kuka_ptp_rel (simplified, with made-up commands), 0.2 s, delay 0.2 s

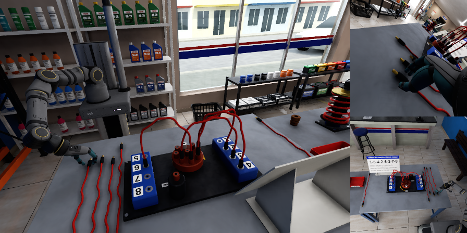R joints 41 77 51 65 -14 67 -97, 524 -9 22, -11 4 -99, 0 100 4, 29, tips 12 19 104, 18 60 105, 3 60 106. Torso joints 571. Base. Camera 1152 251 531, -85 19 -48, 25 97 -5

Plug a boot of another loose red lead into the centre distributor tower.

PTP_REL {A1 0.01, A2 -0.15, A3 0.04, A4 -0.06, A5 0.07, A6 0.18, A7 0.04}
GRIP(25.6)
SET_thumb({thumb_x 0.8, thumb_y 1.7, thumb_z 0.1})
SET_index({index_x 0.0, index_y -2.0, index_z 0.0})
SET_middle({middle_x 0.0, middle_y -3.0, middle_z -1.1})
